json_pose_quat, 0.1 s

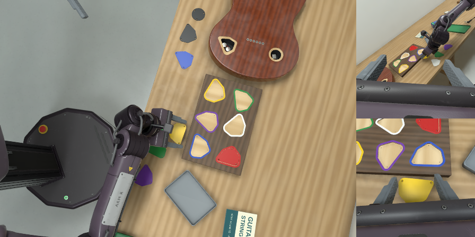R 549 -152 44, 57 -35 -74, -51 -86 0, 70. L 478 199 328, 22 -93 -29, -91 -9 -39, 110. Camera 504 -238 993, 6 14 -99, 93 -37 0
{"right": {"position": [0.549, -0.152, 0.044], "rotation": [0.096, 0.899, -0.249, 0.346], "gripper": 0.070}, "left": {"position": [0.478, 0.199, 0.328], "rotation": [0.264, 0.510, -0.619, 0.535], "gripper": 0.110}}

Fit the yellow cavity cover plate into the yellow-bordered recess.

{"right": {"position": [0.549, -0.152, 0.046], "rotation": [0.095, 0.900, -0.245, 0.347], "gripper": 0.066}, "left": {"rotation": [0.263, 0.510, -0.620, 0.535]}}
